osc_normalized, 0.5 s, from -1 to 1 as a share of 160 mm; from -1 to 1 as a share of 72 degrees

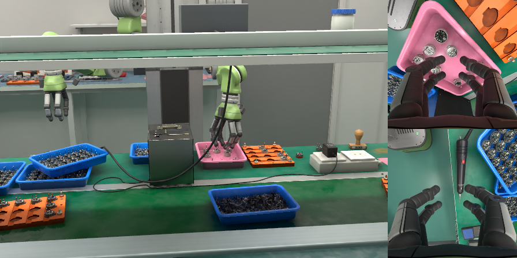R 434 -444 157, 0 1 -100, 100 -7 0, 47, tips 18 -31 146, 18 31 146, -18 31 146, -18 -31 146. L 531 153 54, 11 -13 -98, 76 64 0, 27, tips 18 22 147, 18 -22 147, -18 -21 146, -18 22 146. Base. Camera 1971 -68 525, -96 7 -27, 8 100 -1

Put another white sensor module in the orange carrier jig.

[0.000, 0.000, 0.000, 0.000, 0.000, 0.000, 0.26, 0.000, 0.000, 0.000, 0.000, 0.000, 0.000, 0.000, 0.000, 0.000, 0.000, 0.000, 0.000, -0.006, 0.002, -0.083, 0.002, 0.001, -0.001, 0.57, 0.000, 0.000, 0.000, 0.000, 0.000, 0.000, 0.000, 0.000, 0.000, 0.000, 0.000, 0.000, 0.000, 0.000, 0.000]
